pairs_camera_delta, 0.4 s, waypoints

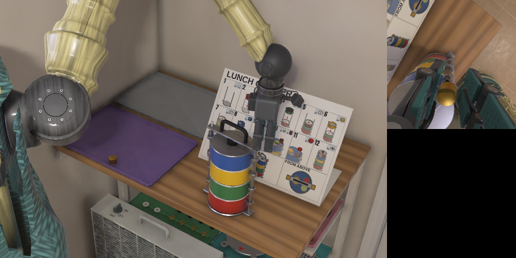R 183 29 1427, -2 81 59, -25 57 -78, 30. Base. Camera 1985, 2 -81 -59

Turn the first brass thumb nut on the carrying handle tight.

position x=-2 y=-10 z=+11 rotation rx=+1.1 ry=-38.5 rz=-28.5 | base forward=+0 left=+0 turn_left=+0.0
